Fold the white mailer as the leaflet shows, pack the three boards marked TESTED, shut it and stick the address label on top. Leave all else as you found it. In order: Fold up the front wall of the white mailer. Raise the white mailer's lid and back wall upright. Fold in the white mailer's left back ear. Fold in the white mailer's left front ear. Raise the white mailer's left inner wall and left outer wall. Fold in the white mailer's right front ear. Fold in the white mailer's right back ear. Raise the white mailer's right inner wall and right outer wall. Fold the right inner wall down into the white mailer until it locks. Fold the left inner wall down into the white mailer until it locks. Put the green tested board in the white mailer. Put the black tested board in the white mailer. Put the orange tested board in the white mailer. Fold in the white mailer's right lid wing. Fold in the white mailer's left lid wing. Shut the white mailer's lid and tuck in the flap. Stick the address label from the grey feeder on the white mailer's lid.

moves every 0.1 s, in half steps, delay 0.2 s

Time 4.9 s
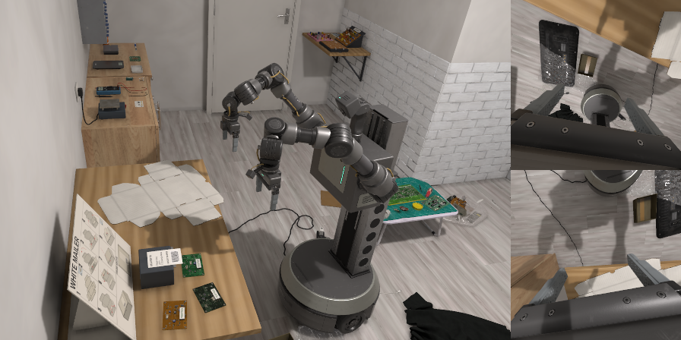C532 R486747686500600500543500410110e528677734 L526739571500600500457500590110e586681591

hold
R500498500 L500498500
R500490500e500490500 L500490500e500490500
R500480500e500480500 L500480500e500480498
R502470500e500470502 L502470500e500468498
R502462500e500462500 L502462500e500462500
R500452500e502454498 L500452500e499456506
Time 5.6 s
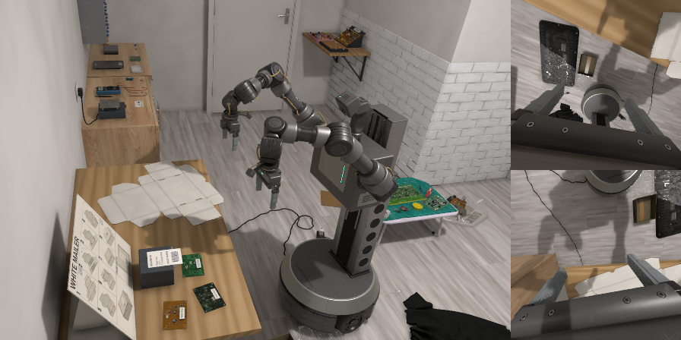C532 R485745686500600500543500410110e528675734 L526737571500600500457500590110e586679591

R500444500e505452495 L500444500e494456509
R500446500e503452496 L500446500e497456508
R500450500e502452498 L500448500e498454502
R500452500e500452500 L500452500e500452500
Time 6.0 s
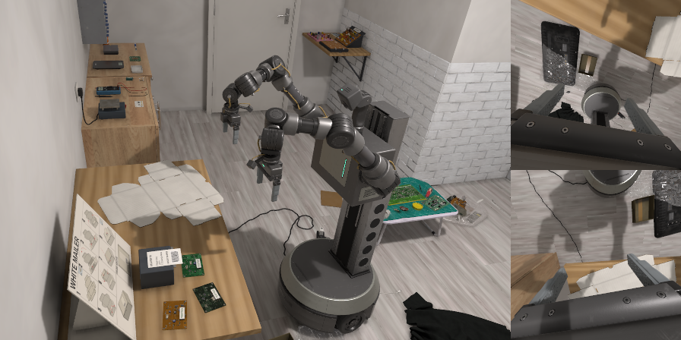C532 R486736686500600500543500410110e529667734 L526728571500600500457500590110e586671592

R500452500e500454500 L500454500e500454500
R500452500e500454500 L500454500e500454500
R500454500e500454500 L500452500e500454500
R502454500e500454500 L500452500e500452500
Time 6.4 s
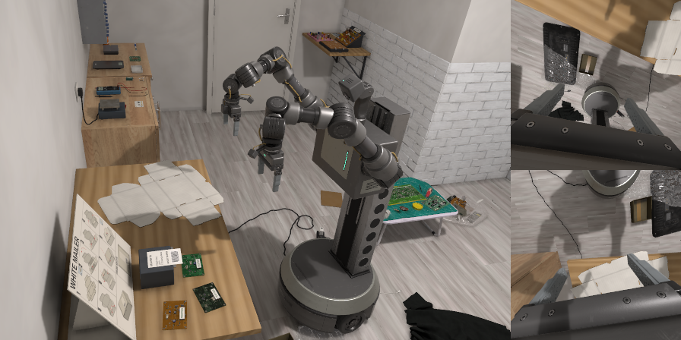C532 R485726686500600500543500410110e529657733 L526717571500600500457500590110e586661592

R502452500e500454500 L500452500e500454500
R500452500e500454500 L500452500e500454500
R500452500e500452500 L500452500e500452500
R500454500e500452500 L500452500e500452500
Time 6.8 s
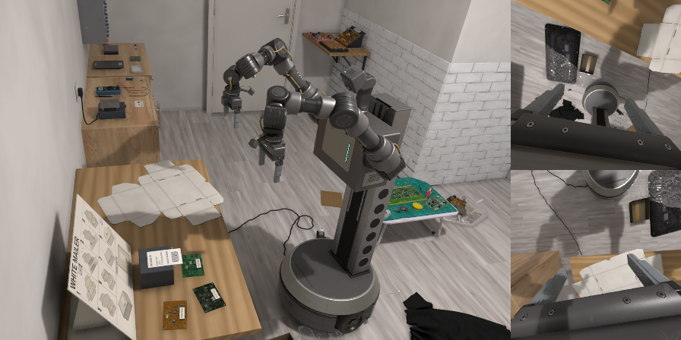C532 R486716686500600500544500410110e529647734 L526708571500600500457500590110e586651592

R500450500e502452498 L500450500e502452500
R500450500e500452500 L500452500e500452500
R500450500e500452500 L500450500e502452500
R502454500e500454500 L500452498e500454498
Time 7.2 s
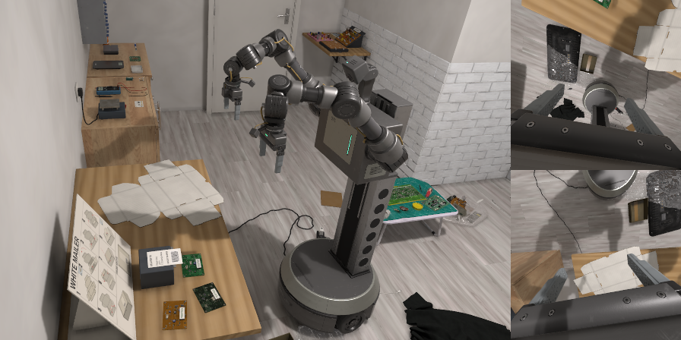C532 R486706686500600500543500410110e529637733 L526698572500600500457500590110e586641592

R500452500e502452500 L500450500e502452500
R500452500e500452500 L500452500e500452500
R500450500e500452500 L500450500e500452500
R502454500e500454502 L500454500e500452498
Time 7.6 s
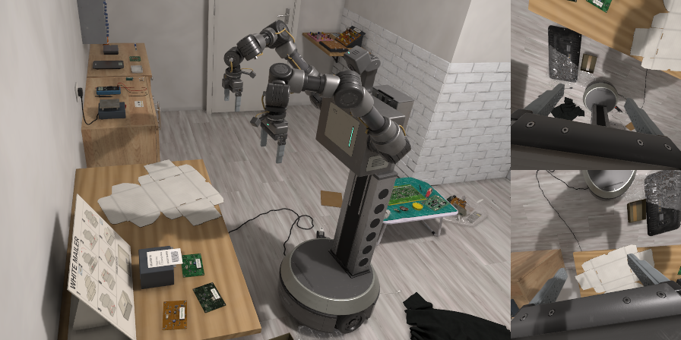C532 R485695686500600500543500410110e529624733 L526686571500600500457500590110e586629592

R500460500e497456504 L500460500e505452493
R500470500e495464505 L500470500e506460489
R500480500e497476504 L500480500e504474491
R500490500 L500490500
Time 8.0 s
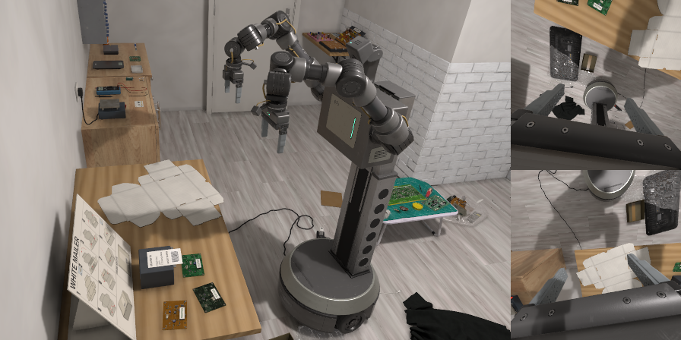C532 R486687686500600500543500410110e528617734 L526678571500600500457500590110e586621592

hold
hold
hold
hold
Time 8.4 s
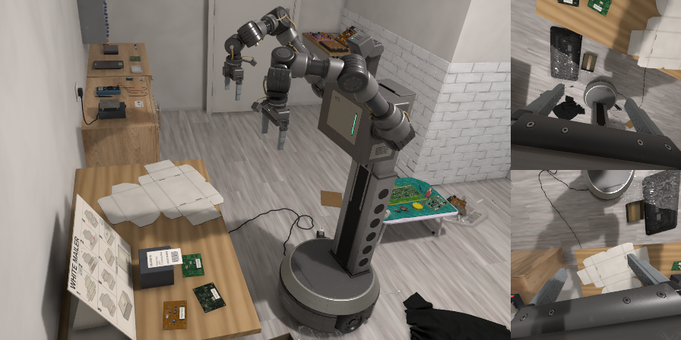C532 R485684686500600500543500410110e528614734 L526676571500600500457500590110e586618591

B501500498
B503500491
B507500479
B512500465
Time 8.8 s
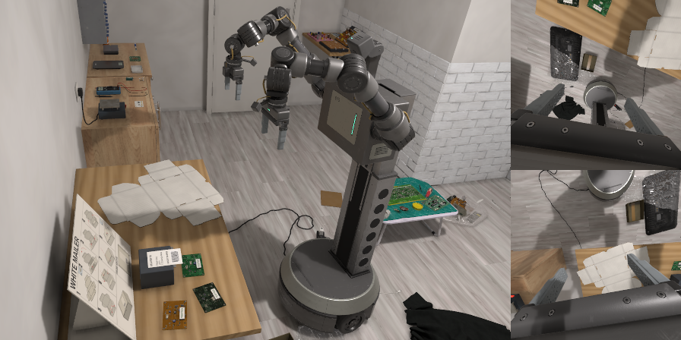C532 R486684686500600500543500410110e528614734 L525676572500600500457500590110e586618591

R497502506 B517499452
L493502505 B521499441
L495500505 B524499432
R499500504 B526498427
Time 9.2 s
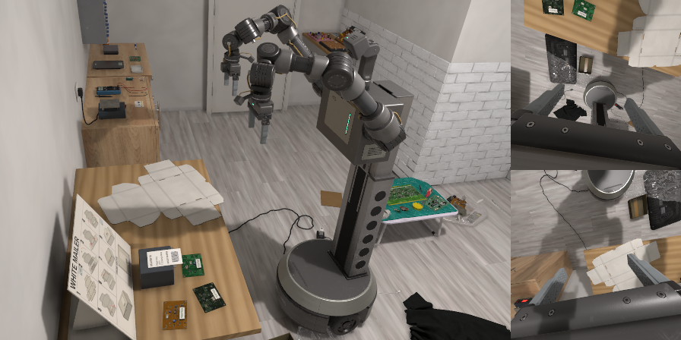C532 R481684704500600500531500405110e529614746 L506676585500600500469500595110e568618596

B527498423
L502498502 B529498419
B529498421
B528498421
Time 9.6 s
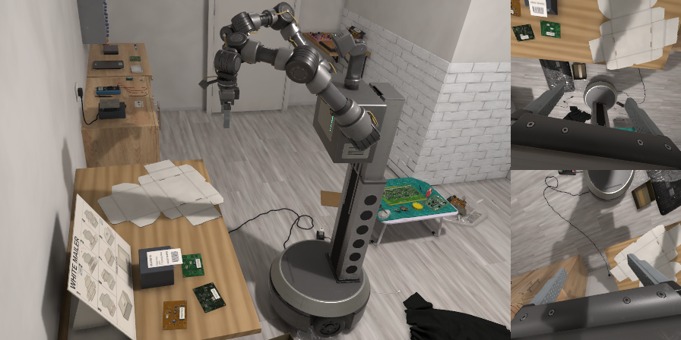C532 R479684730500600500512500401110e533614760 L480676608500600500488500599110e547618606

B526498426
B524498433
B521499442
L505498497 B517499452
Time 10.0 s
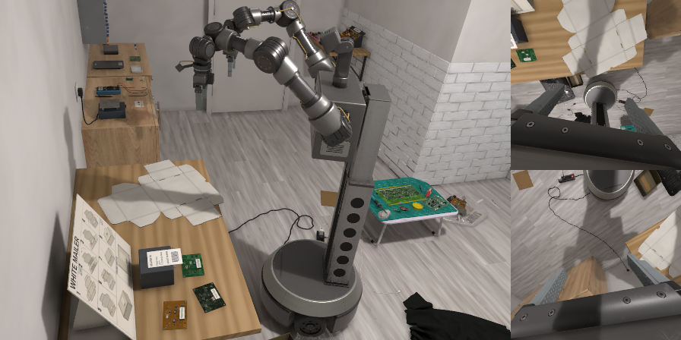C532 R481685760500600500490500400110e542614777 L456676641500600500510500600110e521618624

R501498496 B513499464
B509499475
R501498496 L501498494
R499498494 L501498492 B507500506
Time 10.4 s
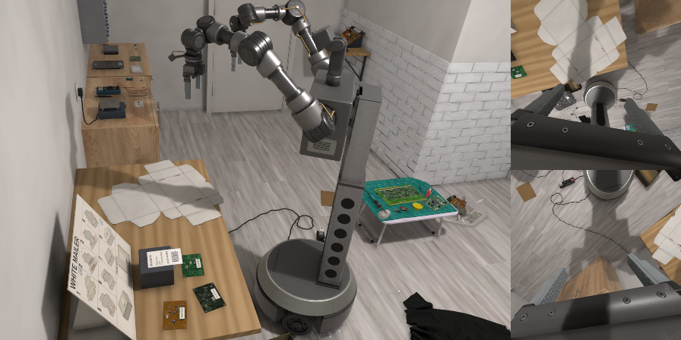C532 R486684777500600500478500403110e549614787 L446676662500600500523500597110e506618639

B519500524
B534501542
L487508496 B546502557
R480508497 B553503567
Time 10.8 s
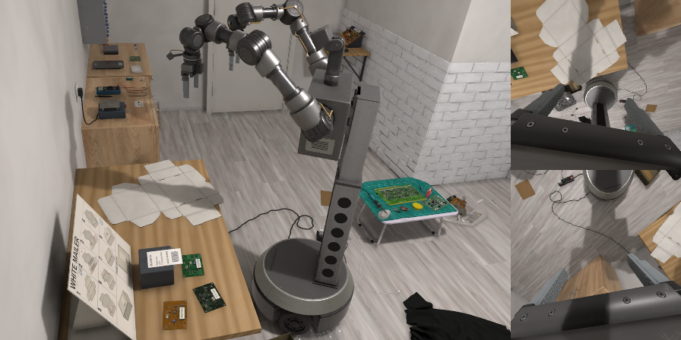C532 R481683774499600500480500402110e544614787 L444674658499600500520500598110e503618639

L491506494 B558503572
B555503569
B549503562
B538502549
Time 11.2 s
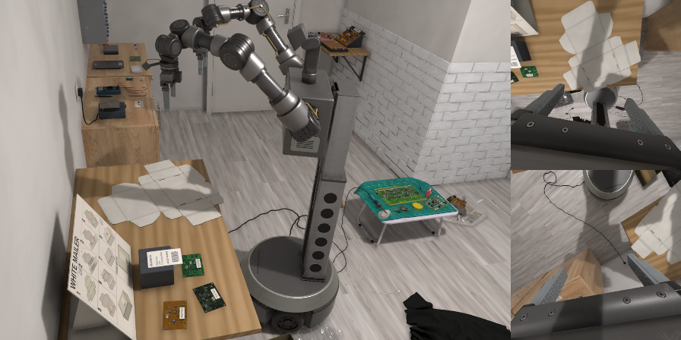C532 R440685752500600500499500400110e506614778 L426676632500600500501500600110e491618624

B526501532
R505498507 L505496507 B510501514
B502500513
B499500526
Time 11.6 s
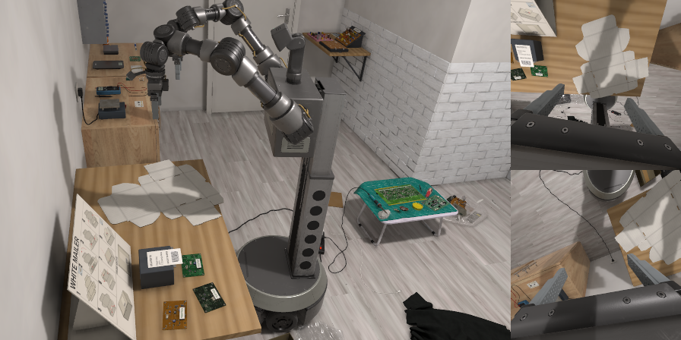C532 R419685733501600500512500401110e476614766 L419677612500600500489500599110e484618611

B500500545
R498500489 L498504489 B500500559
L495508485 B500500566
B500500564
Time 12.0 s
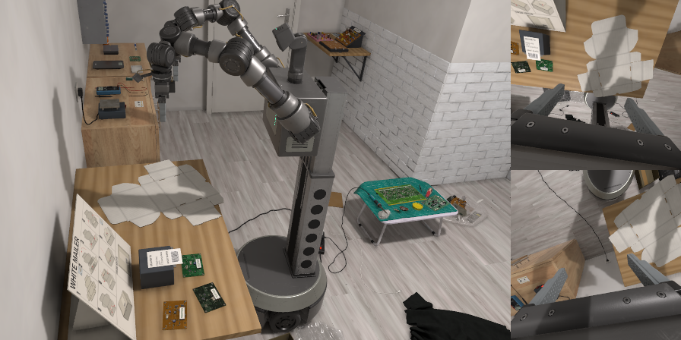C532 R416684723500600499520499402110e470614760 L428675602500600499480501598110e489618607

B500500558
B500500546
B500500528
L497500504
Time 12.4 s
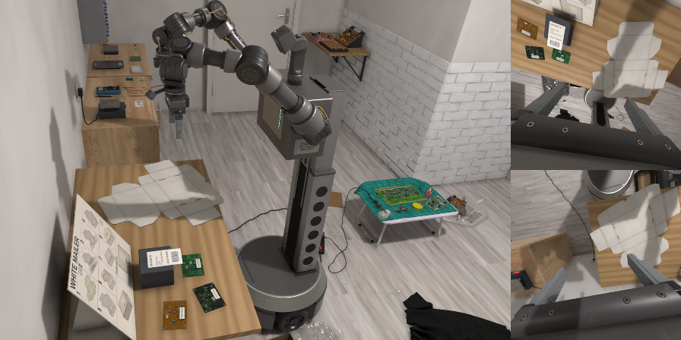C532 R411684694500600500538500407110e458614741 L444676577500600500463500593110e504618594

R495502503 L493502505
R497502506 L495500505
hold
hold
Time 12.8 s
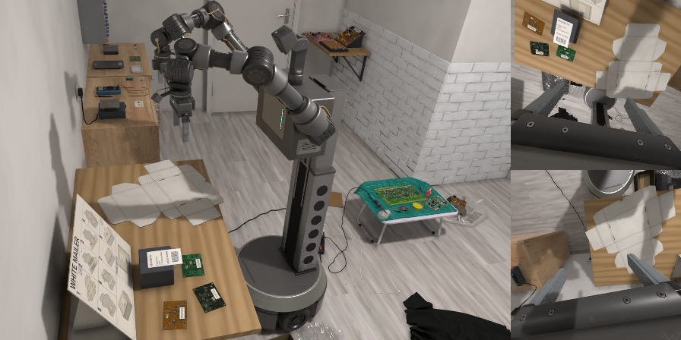C532 R411684690500600500541500409110e455614736 L447676574500600500460500592110e509618591

hold
hold
hold
hold
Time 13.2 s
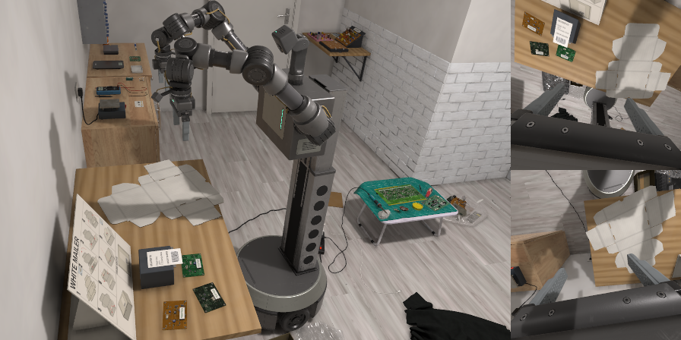C532 R411684690500600500540500409110e455614737 L448676574500600500460500592110e509618592

hold
R501526484502468500500 L509526520500510500496e520492467
R500554465504436503500 L513550539498520500493e536490445
R500572453504420503500 L514562549498526502500e538490446
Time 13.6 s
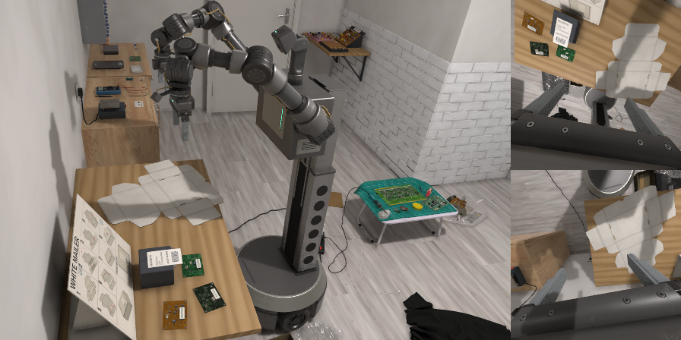C532 R411684690500600500541500409110e455614737 L447676575500600500460500592110e509618592

R499568451504418503500 L512562549500526502493e525498460
R497570457504418501500e471532466 L513562553500526502500e515506464
R499568459504420503500e469538468 L515562553500526502496
R497570459504420503500e466544472 L515562553498526500500
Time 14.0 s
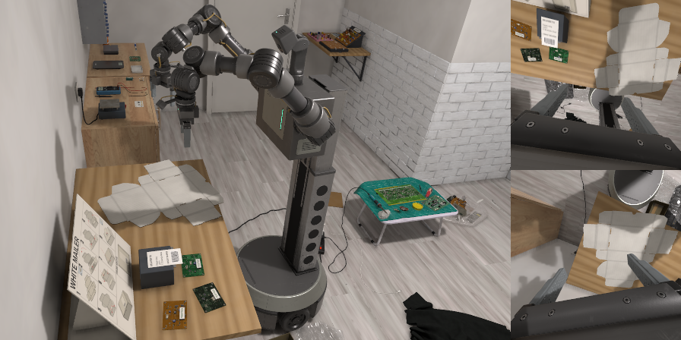C532 R411698681498600503584503445110e452618731 L450689584500600499477501597099e515616582

R498568455504418503500e471540466 L515564551498526500497
R498568455504420501500e471544466 L514562549500526500500
R500568455504420501500e476542465 L514562549500524500496
R500568455504420503500e475548467 L514562549500524500500
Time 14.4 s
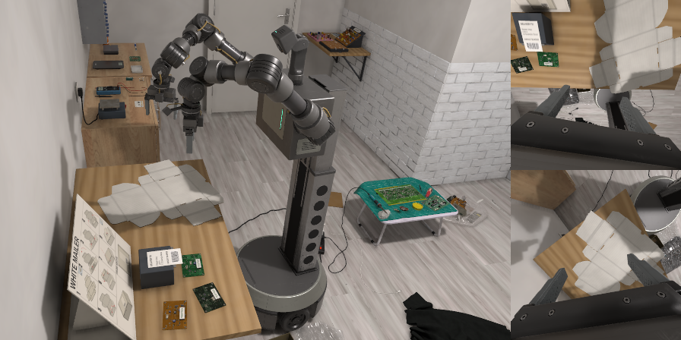C532 R410713672495600503600505500110e445626724 L453702595499600497495503600092e514620578

R500568455504418503500 L515562553498526502496
R497570457502420502500e479548468 L515562551498526502500
R498570455501418504496e482546466 L515564551498526500497
R497568457503420505500e483548469 L514562549500526500500
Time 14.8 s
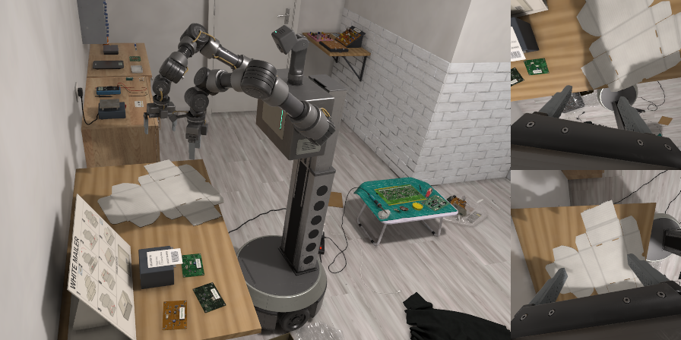C532 R410727663492600503584505554110e440635717 L456715605498600496513504599084e510624577

R497568457503420505500e486550467 L513562551500526500496
R500568455503420505500e490548466 L515562551500526502500
R500570455501420504495e487556469 L515562551498526502496
R500568455501420504500e489556468 L515562551498526500500
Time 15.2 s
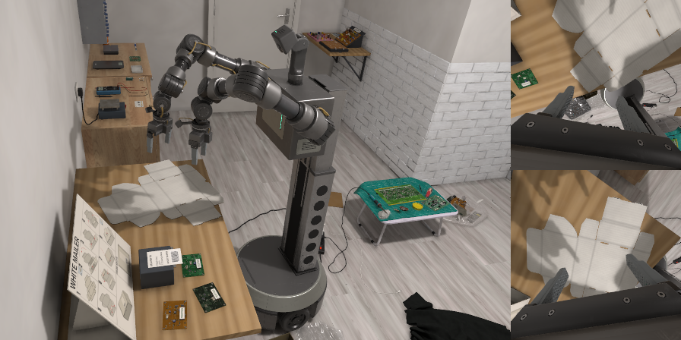C532 R410741654489599499541505591106e437645710 L459728616497600496531505595077e503630580

R497570457501420504500e489562470 L513562551498524500497
R498570455503420507500e494562466 L513564551498524500500
R500570455503420505495e495564471 L514562549500526502496
R502568456501418504500e500560467 L514562549500526502500
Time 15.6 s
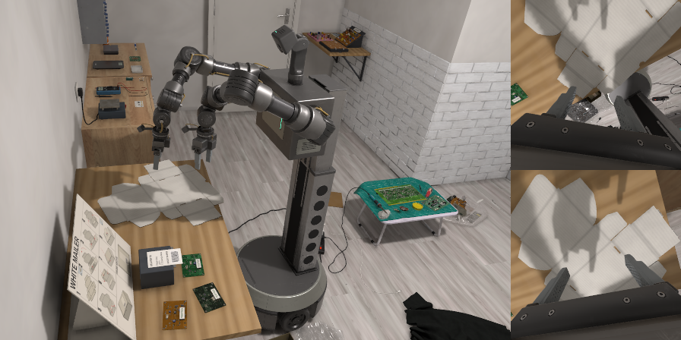C532 R409756645488599494485504599101e435657703 L462741626496600495547507588070e496636586

R499570457501422504500e501564472 L514562549498526502496
R500576464501434504500e503572470 L515564551498526500500
R499580473501450504500e502572476 L515562553498526500497
R500568486500472502500e503554484 L513562551498524500500
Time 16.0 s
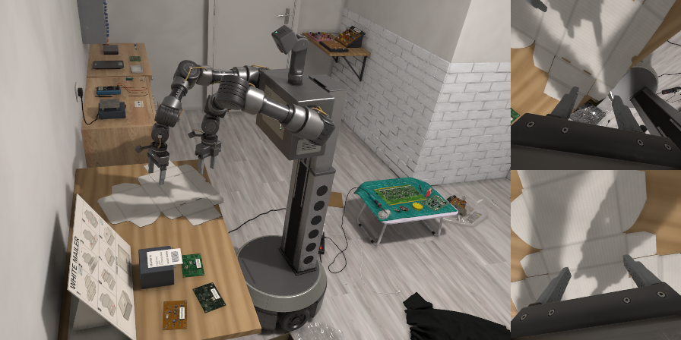C532 R409770636490599490435501576096e435670696 L465754637494600494563508577062e489644595

R501550494 L513564551498524502497e471568538
R500530500 L514564549500524502500e473580528
R500520500500500502500 L513564543500522502500e474590518
R500518500e500522500 L509572530500516500500e480600511
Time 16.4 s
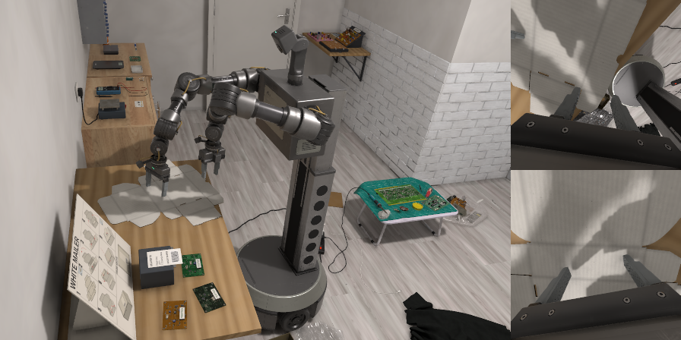C532 R409783633491599488423501564096e436682692 L467767647493600494575509565056e483655605

R500516500 L505574515500508500500e486602500
R500512500 L501550504e493568493
Le498528498
hold
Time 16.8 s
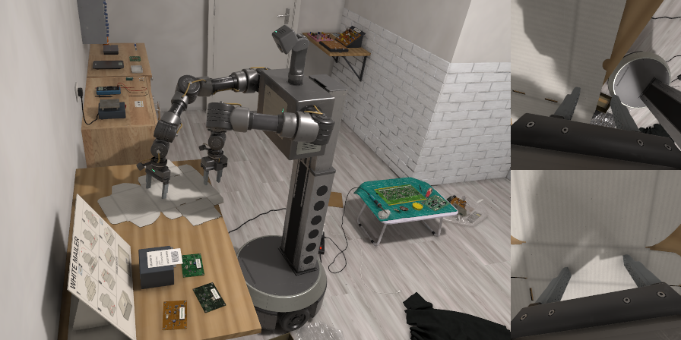C532 R409785633490599488423500564096e436685692 L469781653492600495581509557056e478674607

hold
hold
hold
hold
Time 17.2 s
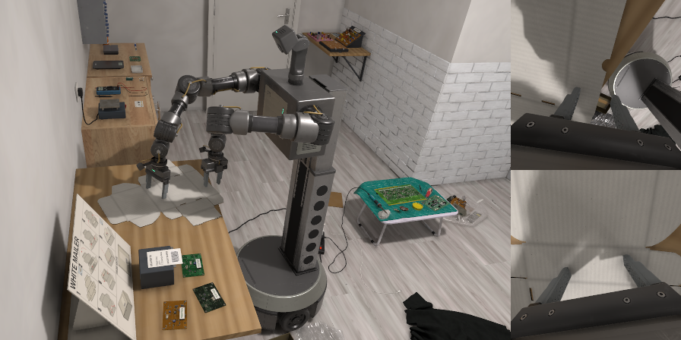C532 R409785633490599488423500564096e436685692 L469782653492600495581510557056e478678606

L496500497
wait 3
R500518500 L495510495
R500522500 L490516490
R500524500 L488518490500502500500e500518490
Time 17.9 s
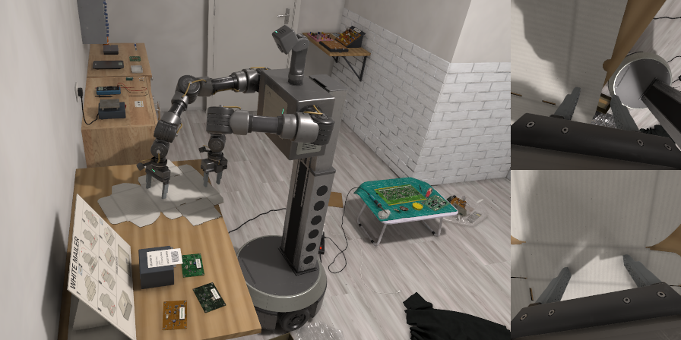C532 R409785633490599488423500564096e436685692 L469782652492600495581510557056e478678606

R500526500 L487514492e502524490
L485510491e500520486
L484506489e502516486
L478500486e500506486
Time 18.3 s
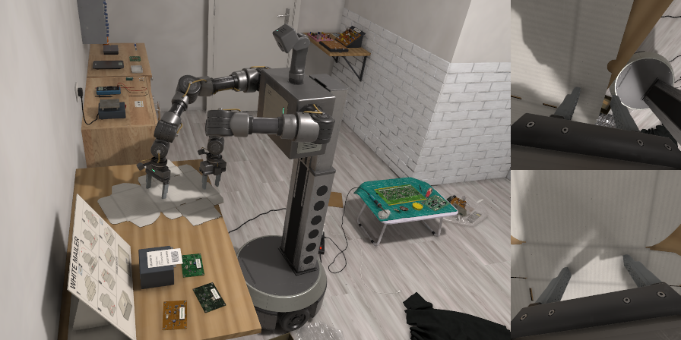C532 R409785633490599488423500564096e436685692 L467784651492600495582510557056e478681604

L482504489
L485494491
L487488492
L483480491
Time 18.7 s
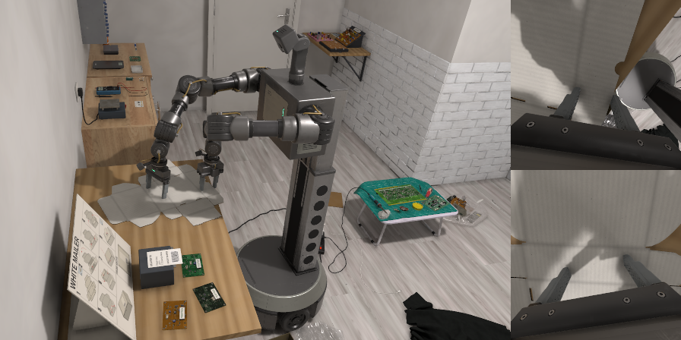C532 R409785633490599488423500564096e436685692 L465785649492600495582509557057e478684602

L480472488
L474464485
L467462480501498504497
L463466477506498509500
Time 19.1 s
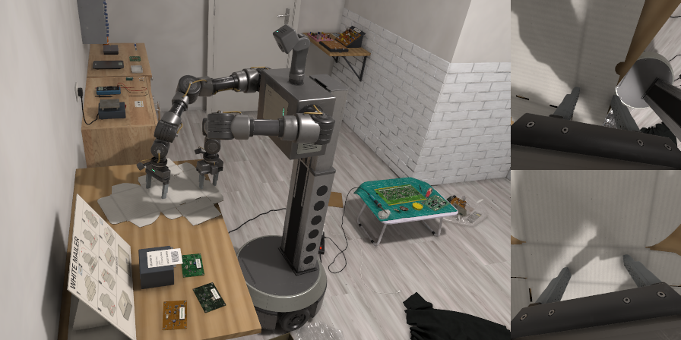C532 R409785633489599487423500564096e436686692 L465781649493600495582508556057e479681601

L467478480510500514500
L500510502501498508500
L543540532491498496500
R504526503 L544556536489500494500e486538567
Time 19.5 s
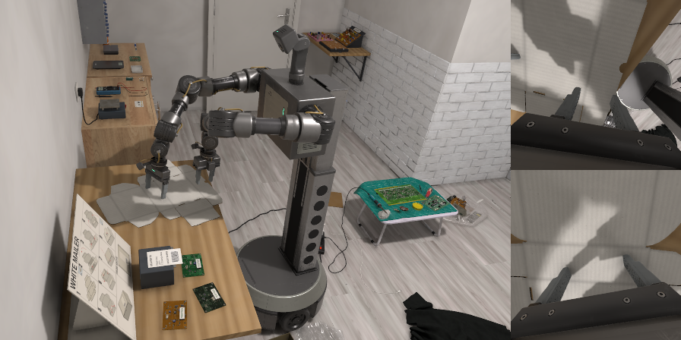C532 R409785633489599487423500564096e436685692 L460774646490599500582509557054e480676594

L517552517494500497500e492534535
L489536492
L475512479
L479498482
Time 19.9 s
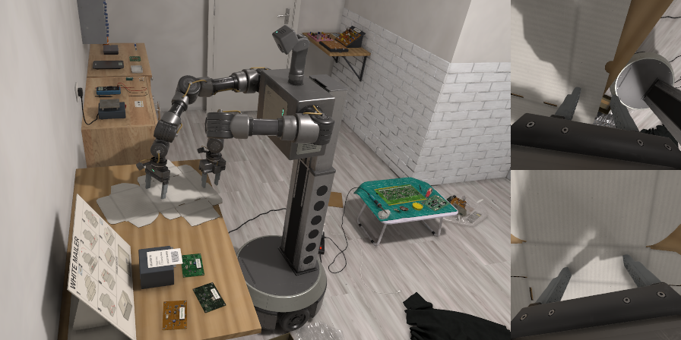C532 R409785633489599487423500564096e436686691 L467783651492599494582510557054e478683603

L485486493
L489476496
L489470492
L484466487502500500500
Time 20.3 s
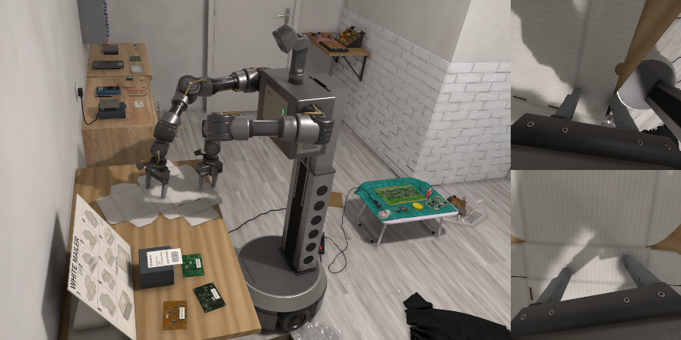C532 R409785633489599487423500564096e436685691 L464784648492600495582510557054e479682601

L478468486506500503500
L471472481515502509500
L469478480524504516482
L480490486527504519500
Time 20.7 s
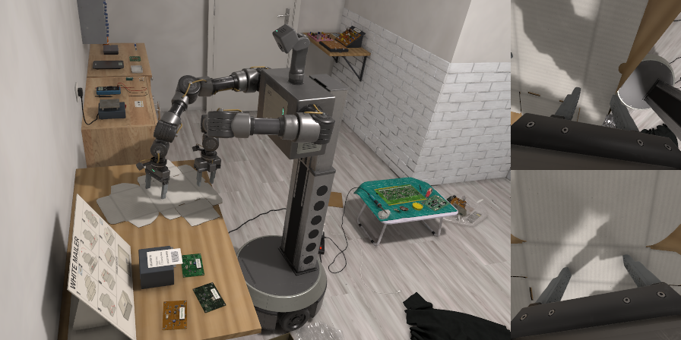C532 R409785633489599487423500564096e436685692 L461777647491599496581510557054e479678598

L493504495527504521463e526522423
L500510500527504521500e527528428
Re503514496 L502510502523502520500e530534434
L500506500516502513500
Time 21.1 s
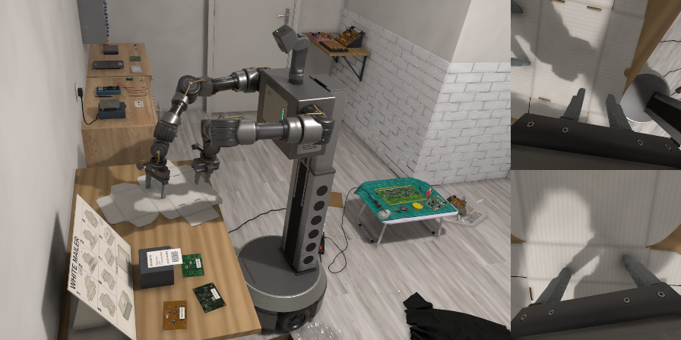C532 R409785633489599487423500564096e436685692 L458774644478597513582511557032e484679582

hold
hold
L496504499500500500482
hold
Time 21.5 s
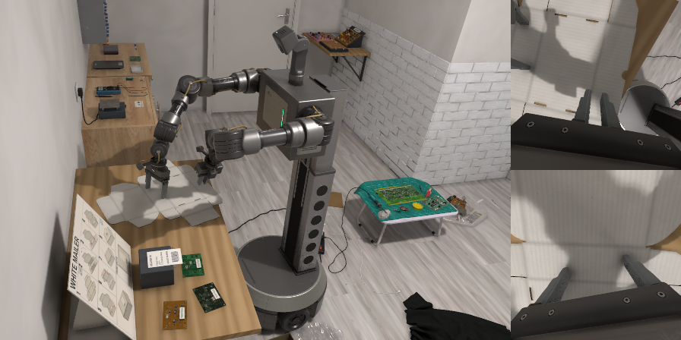C532 R409785633489599487423500564096e436685692 L458775644469592525582512557017e488684572

L498502498
hold
hold
hold
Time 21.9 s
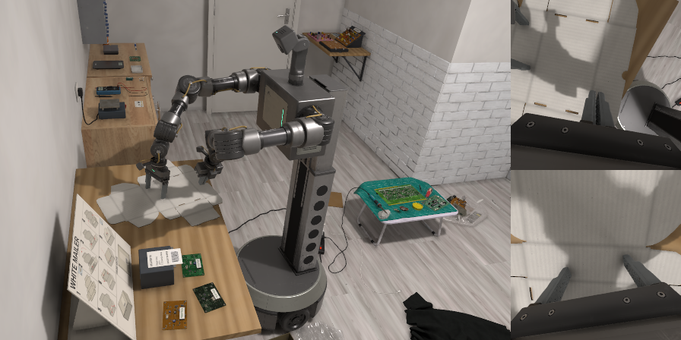C532 R409785633489599487423500564096e436685692 L458775644469592524581513557000e488684572

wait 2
L494504499
hold
L496504499
hold
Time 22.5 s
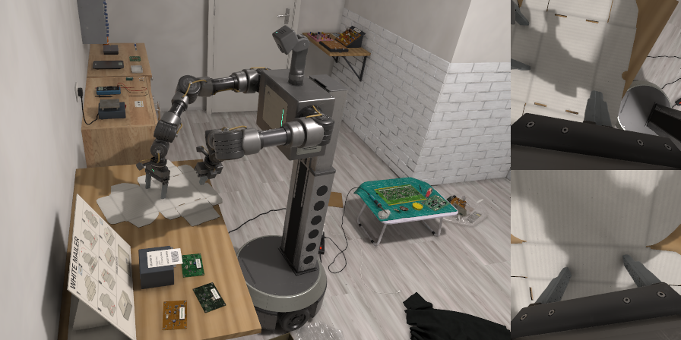C532 R409785633489599487423500564096e436685692 L458775644469592524581513557000e488684572

hold
L496482499500500498527
L498462500500500498540
L500450500496500497540
L507452505493498495540
L518468515486498487535
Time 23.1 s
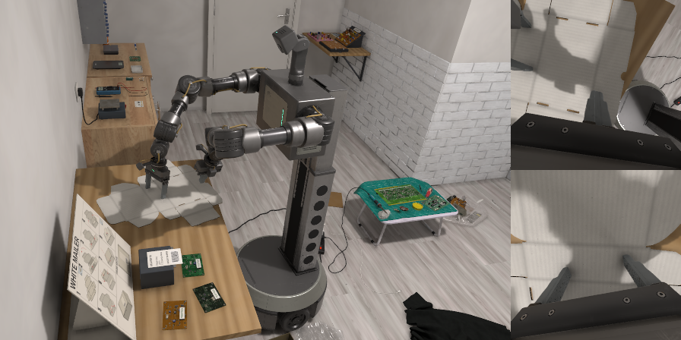C532 R409785633489599487423500564096e436685692 L458772644469592524582512557005e488681572

L528488525479498482500
L534500528474496477500e467456608
L536502527472496477500e471466609
L534514524473496479500e476488599
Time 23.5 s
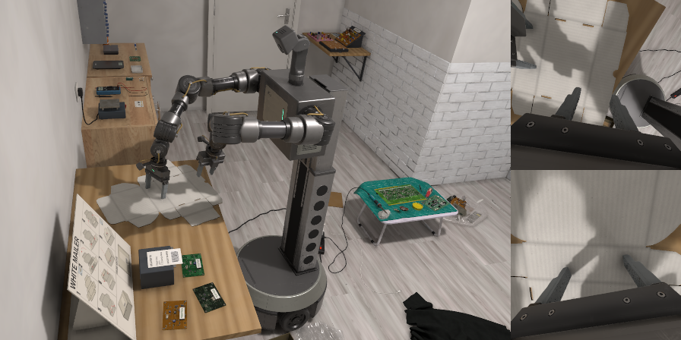C532 R409785633489599487423500564096e436685692 L462765647476596516582511557054e485672582

L531530522477496482500
L518546511486498489500
L506552503495500495500
L498538498
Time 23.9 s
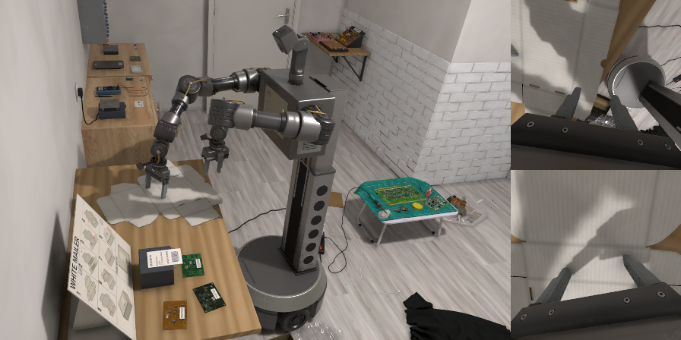C532 R409785633489599487423500564096e436685691 L470767653490599497581510557054e480668602

hold
hold
hold
hold
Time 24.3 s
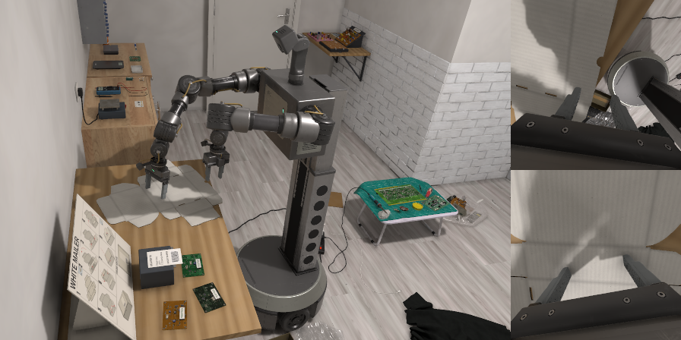C532 R409785633489599487423500564096e436685692 L471774653492600494582510557054e479674605

L491516494
L487530492
L488540490
L488536490500502500500
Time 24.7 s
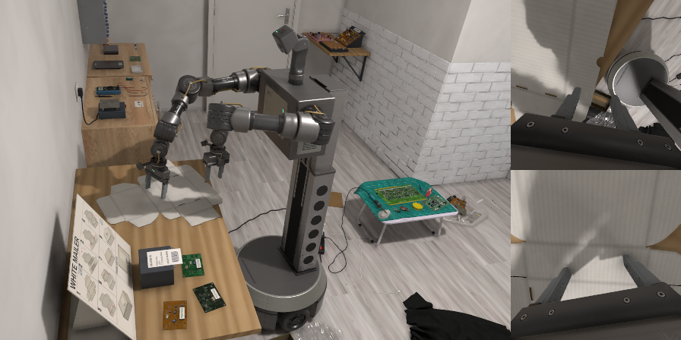C532 R409785633489599487423500564096e436685691 L470775653492600495582510557054e478674605

L491524492
L494510497
hold
hold
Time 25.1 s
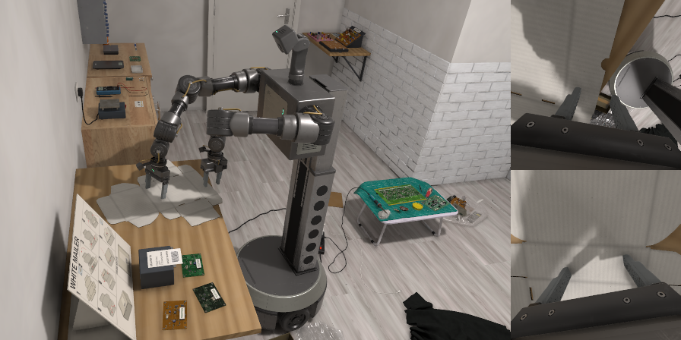C532 R409785633489599487423500564096e436685692 L469781651492600495582510556054e478680604

L491510494
L486520489
L484522489
L485516491
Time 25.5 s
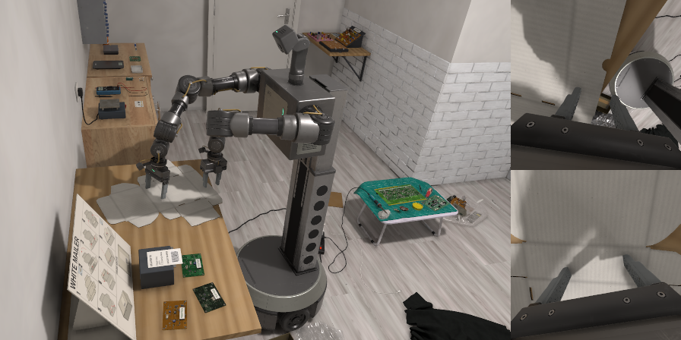C532 R409785633489599487423500564096e436685691 L468782651492599494582510556054e478680604

L485508491
L484504489e501496496
L482502489e500490498
L482500489e501492496
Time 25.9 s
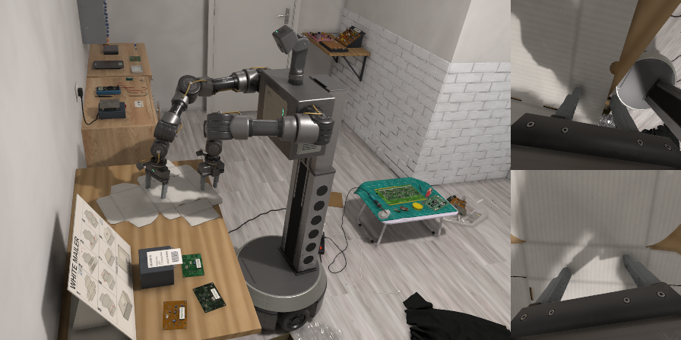C532 R409785633489599487423500564096e436685691 L465785649492600495582510556054e478683603

L485496491
L485490491
L484480489
L478472486
